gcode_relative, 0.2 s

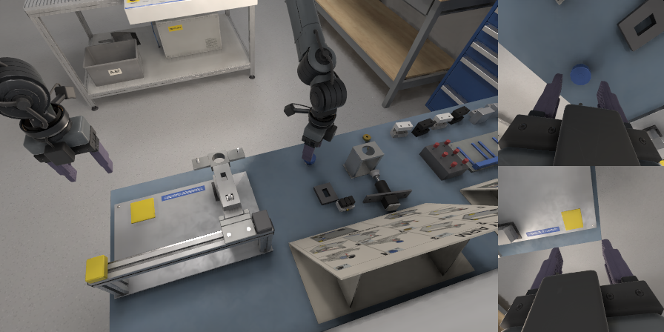R 226 -319 1046, 0 0 -100, 0 -100 0, 63. L 193 237 867, -1 0 -100, 65 -76 0, 57. Base. Camera 625 -77 1500, -56 15 -82, 28 96 -2

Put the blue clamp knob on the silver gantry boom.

T1 G91 G1 X0.0 Y0.0 Z0.0 A0.0 B0.0 C0.0 S64.1
T2 G91 G1 X0.3 Y0.2 Z-3.6
